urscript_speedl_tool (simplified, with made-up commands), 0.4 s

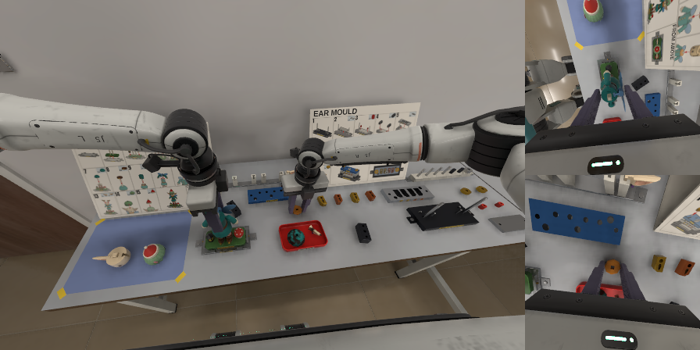R 124 545 328, 0 100 0, 99 0 14, 37. L -118 420 230, 0 100 0, -13 0 99, 57. Base. Head -5 48. Camera 1316, 0 74 67, 100 0 0

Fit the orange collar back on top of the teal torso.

right: speedl(in_tool([-0.001, 0.001, -0.191, 0.00, 0.01, 0.00]), a=5)
right: rq_move(202)
left: speedl(in_tool([0.033, -0.004, -0.134, 0.00, 0.00, 0.00]), a=5)
left: rq_move(135)
set_base([0.000, 0.000, 0.000])
set_head([0.00, 0.00])
